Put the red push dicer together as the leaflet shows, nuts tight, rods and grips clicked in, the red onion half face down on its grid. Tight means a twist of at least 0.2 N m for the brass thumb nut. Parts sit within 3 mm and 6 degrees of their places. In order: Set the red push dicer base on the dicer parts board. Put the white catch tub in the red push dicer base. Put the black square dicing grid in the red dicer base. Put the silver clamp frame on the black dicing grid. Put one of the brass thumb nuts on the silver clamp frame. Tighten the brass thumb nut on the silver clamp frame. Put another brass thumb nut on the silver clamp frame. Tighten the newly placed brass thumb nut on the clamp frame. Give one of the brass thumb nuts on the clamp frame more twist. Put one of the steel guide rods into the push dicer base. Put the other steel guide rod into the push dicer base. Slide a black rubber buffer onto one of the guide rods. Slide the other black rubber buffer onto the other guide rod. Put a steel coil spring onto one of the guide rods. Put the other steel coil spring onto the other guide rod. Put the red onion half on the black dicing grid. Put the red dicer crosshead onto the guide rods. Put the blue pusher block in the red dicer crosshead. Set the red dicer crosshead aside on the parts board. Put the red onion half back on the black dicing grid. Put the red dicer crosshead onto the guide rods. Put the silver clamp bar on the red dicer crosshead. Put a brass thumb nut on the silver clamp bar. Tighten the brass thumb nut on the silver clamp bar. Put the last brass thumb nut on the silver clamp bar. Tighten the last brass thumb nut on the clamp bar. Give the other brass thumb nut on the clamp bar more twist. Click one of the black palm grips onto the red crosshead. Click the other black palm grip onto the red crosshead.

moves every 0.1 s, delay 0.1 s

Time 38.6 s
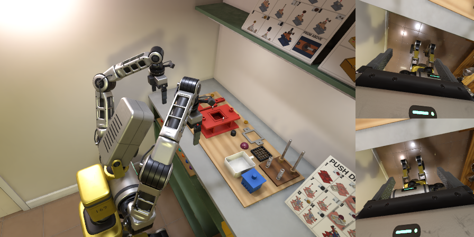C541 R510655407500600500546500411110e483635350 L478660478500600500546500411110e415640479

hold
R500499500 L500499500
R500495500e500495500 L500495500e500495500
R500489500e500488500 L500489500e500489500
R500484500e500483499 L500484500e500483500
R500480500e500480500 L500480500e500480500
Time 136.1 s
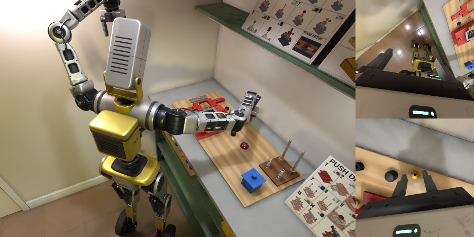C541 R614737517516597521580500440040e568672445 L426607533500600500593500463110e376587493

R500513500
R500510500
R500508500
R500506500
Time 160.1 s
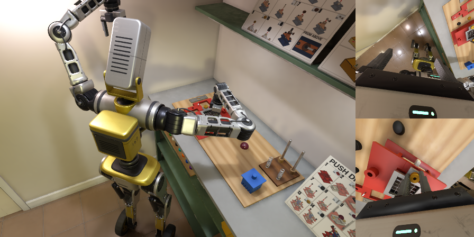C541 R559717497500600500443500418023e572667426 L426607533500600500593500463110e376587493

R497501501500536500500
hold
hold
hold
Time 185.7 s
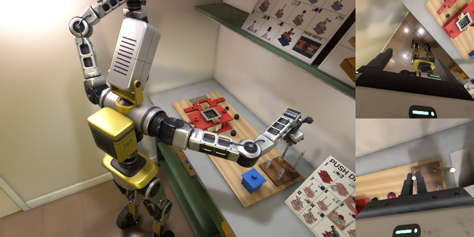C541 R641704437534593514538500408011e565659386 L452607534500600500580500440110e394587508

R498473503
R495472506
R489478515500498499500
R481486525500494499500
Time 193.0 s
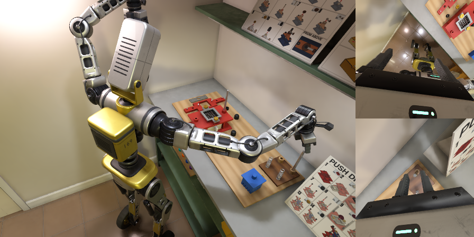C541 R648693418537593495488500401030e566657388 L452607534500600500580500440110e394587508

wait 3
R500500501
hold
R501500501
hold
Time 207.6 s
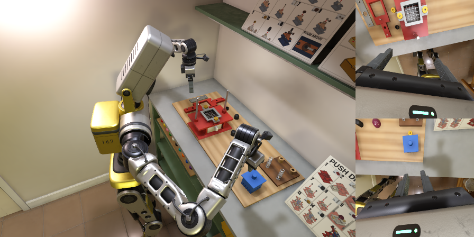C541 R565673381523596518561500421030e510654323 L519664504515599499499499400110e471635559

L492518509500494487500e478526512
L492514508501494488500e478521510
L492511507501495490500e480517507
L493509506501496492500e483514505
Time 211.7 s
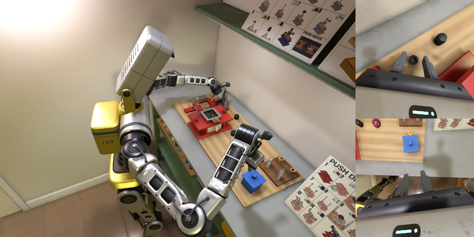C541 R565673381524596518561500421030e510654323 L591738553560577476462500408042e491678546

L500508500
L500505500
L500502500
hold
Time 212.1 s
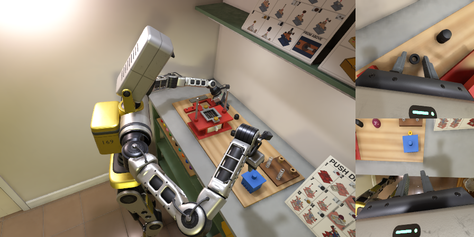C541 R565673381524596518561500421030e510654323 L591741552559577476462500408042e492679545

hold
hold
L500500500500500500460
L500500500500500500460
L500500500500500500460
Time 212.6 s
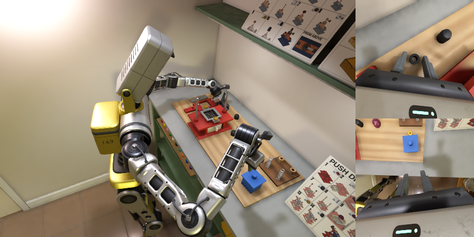C541 R565673381524596518561500421030e510654323 L591741553559577476462500408025e492679545

hold
L500493500
L500481500
L500467500e494480512
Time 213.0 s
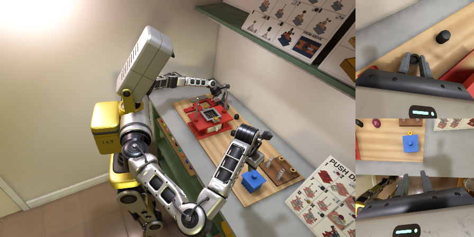C541 R565673381524596518561500421030e510654323 L591737553560577476462500408025e491678546

L500455500
L500446500
L500442500
L498440495
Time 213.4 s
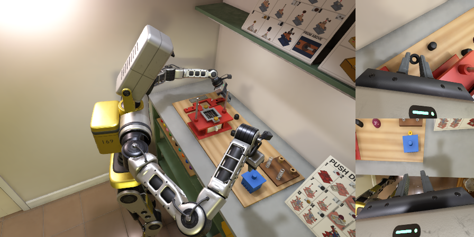C541 R565673381524596518561500421030e510654323 L591715553560577476462501408025e488667552

L495441487
L490447477
L486453466e485479510
L483459459
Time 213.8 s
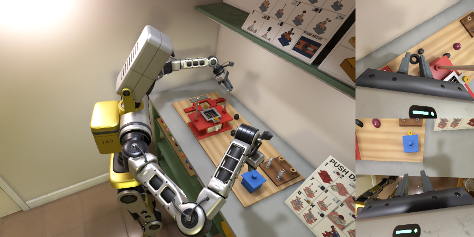C541 R565673381523596518561500421030e510654323 L587692543560577476462501407025e482658556

L482462457
L483466459
L485472464
L489483472
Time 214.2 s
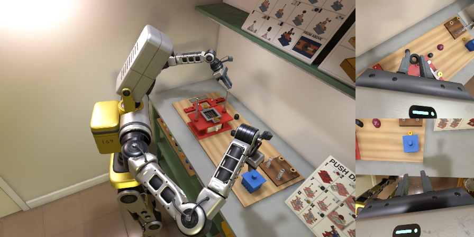C541 R565673381524596518561500421030e510654323 L579677526560577476462501407025e479653558

L493495481
L496502488
L498503495
hold
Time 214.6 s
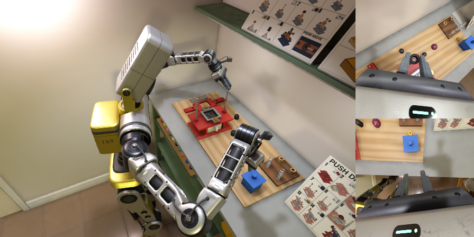C541 R565673381524596518561500421030e510654323 L577676520559577476462500408025e479652558

hold
L501500501
L501501501499500501500
L501503500
L500505500500500500500
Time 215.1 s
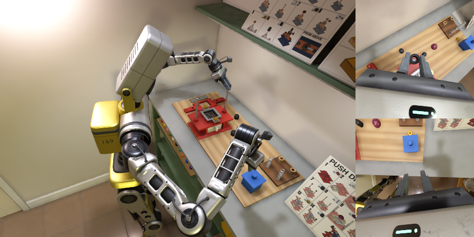C541 R565673381524596518561500421030e510654323 L577677520559577475462499408025e479653558

L500506500
L500506500
L500508500
L500510500
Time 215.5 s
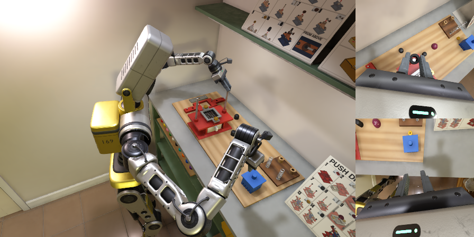C541 R565673381524596518561500421030e510654323 L577679520559577475462500408025e479653558

hold
hold
hold
L500500500
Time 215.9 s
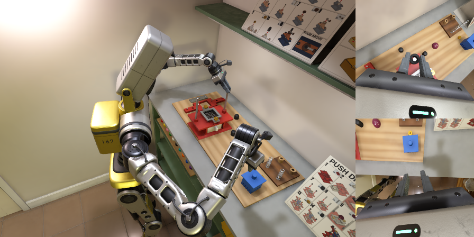C541 R565673381524596518561500421030e510654323 L577681520559577475462500408025e479654558

L500501500
L500509500
L500518500
L500529500
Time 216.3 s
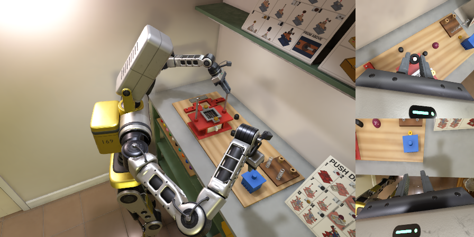C541 R565673381524596518561500421030e510654323 L577685520559577475462500408025e478655558

L500537500e497509501
L501541500e496510501
L500540500e498511500
L500538500e500512499
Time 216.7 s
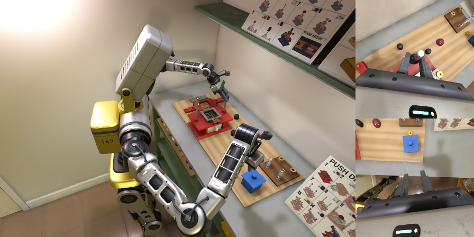C541 R565673381524596518561500421030e510653323 L577701520559577475462500408025e477660558

L500535500e500510499
L500527500
L501519500
L500512500
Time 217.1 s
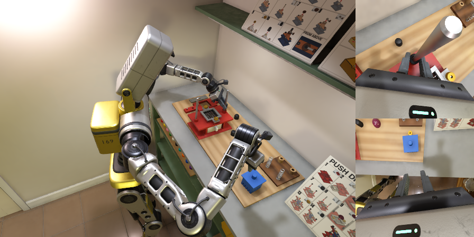C541 R565673381524596518561500421030e510654323 L577713520559577475462500408025e477663558

L500508500
L500505499
hold
hold
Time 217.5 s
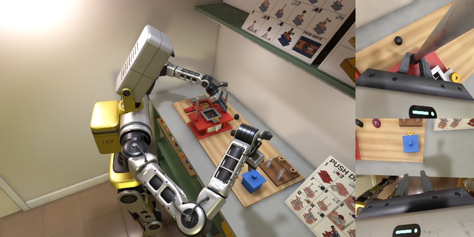C541 R565673381524596518561500421030e510654323 L577716520559577476462500407025e477664558

hold
L500500500500500500518
hold
hold
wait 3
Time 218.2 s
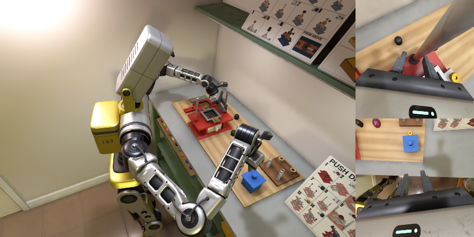C541 R565673381524596518561500421030e510654323 L577716520559577476462500407043e477664558

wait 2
L493490499501500502500
L485479498502500507500
L476477499507500518500
L470480499511500527500
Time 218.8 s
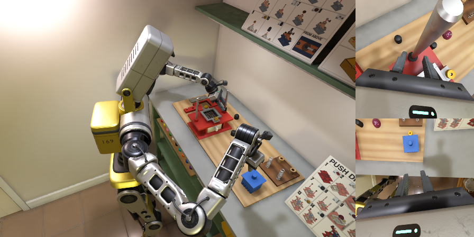C541 R565673381524596518561500421030e510654323 L573710520553582478462499407043e478660558

L471482498510501523500
L477485498506500514500
L487492499503500507500
L496497500
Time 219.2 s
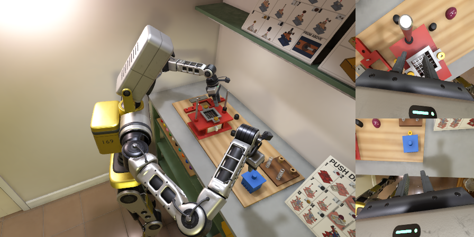C541 R565673381524596518561500421030e510654323 L562703519528595488462500407043e482656557

hold
L500500500
B500500501
B500500508
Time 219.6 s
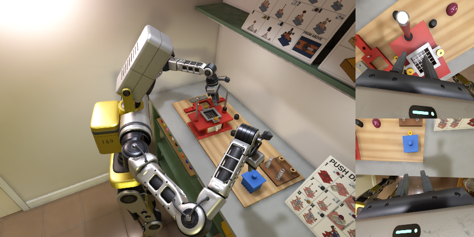C541 R565673381524596518561500421030e510654323 L562703519527596489462500408043e482656556

B500500521
R500500501 B500500535
R500500502 L499500502 B500500548
B500500559
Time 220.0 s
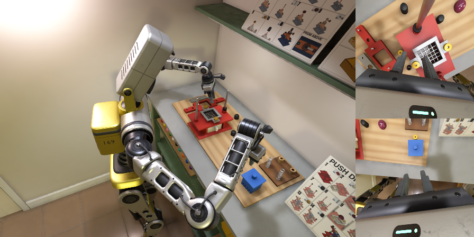C541 R570673393522596520568500427030e520654330 L553703530528596492471500404043e470656560

R500500501 B500500567
B500500571
B500500573
L499500500 B500500571
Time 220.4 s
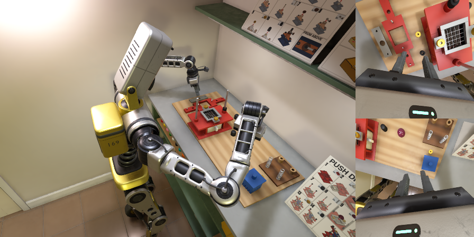C541 R575673421517596524582500443030e541654349 L530703551529596497492500400043e442656563

B500500565
L500500500 B500500557
B500500546
L501500500 B500500533
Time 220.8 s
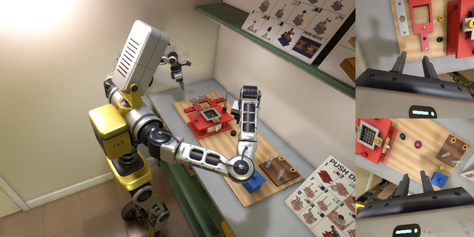C541 R575673444513596526591500458030e554654367 L508703565529596503509500400043e420656561

L501500499 B500500518
R501500499 L502500499
R501500498
hold
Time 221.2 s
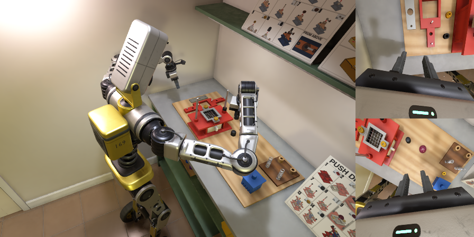C541 R575673448512596527592500461030e556654371 L504703567529596503512500401043e416656560

hold
hold
L507506493500504498500
L515513485500508496500
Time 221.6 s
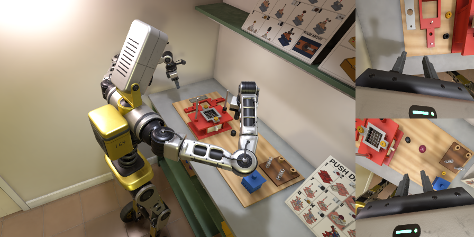C541 R575673448512596527592500461030e556654370 L505704566530595503510500401043e417656560

L523519477500513493500
L528523472500519490500
L532526467499524487500
L534528463497527486500
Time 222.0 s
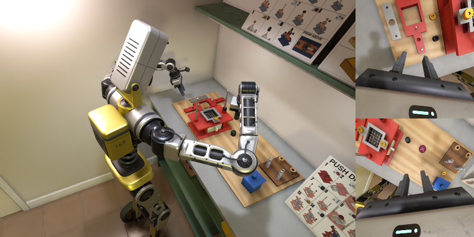C541 R575673448512596527592500461030e556654371 L517713554543590492483500401043e421663559

L534529462496528486500
L533529463495526487500e523524493
L529527468495522489500e524521492
L523524473495516492500
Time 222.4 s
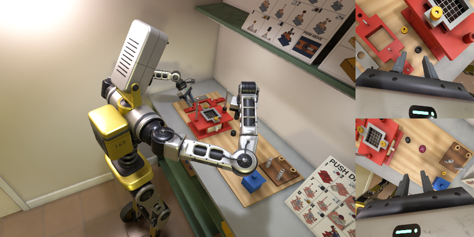C541 R575673448512596527592500461030e556654371 L531726538551580468448500415043e431673557

L516520481497510495500
L510515489499505497500
L505508495
hold
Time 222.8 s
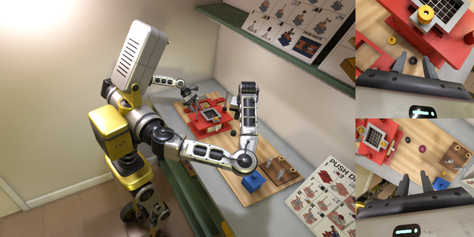C541 R575673448512596527592500461030e556654371 L536732533551576461439500420043e436678554

hold
L498505500
L497511501500500501500
L498514501
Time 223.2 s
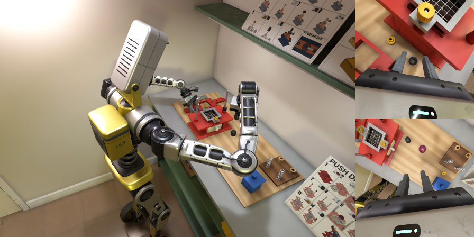C541 R575673448512596527592500461030e556654371 L535735533551577461440500420043e436679554

L500513500
L500512500
L500510500
L500507500
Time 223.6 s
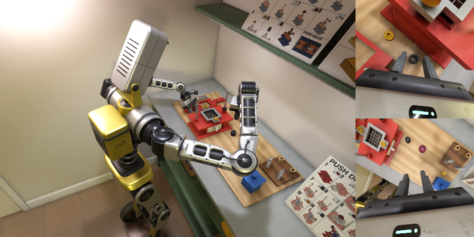C541 R575673448512596527592500461030e556654371 L535740533551577461439500420043e437682552

L500505500
L500503500
hold
hold
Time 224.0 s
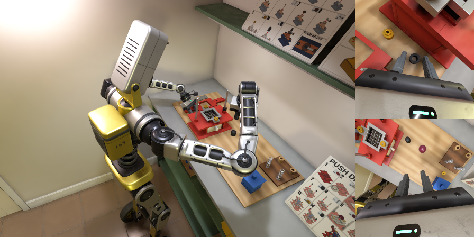C541 R575673448512596527592500461030e556654371 L535741533551577461440500420043e437682552

L500500500500500500460
L500500500500500500460
L500500500500500500469
hold
L500494500
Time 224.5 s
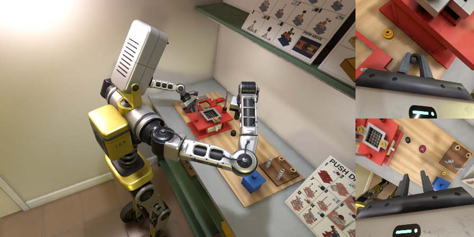C541 R575673448512596527592500461030e556654371 L535741533551577461440500420024e437682552

L500482500
L500467500
L500455501e496477509
L500448500
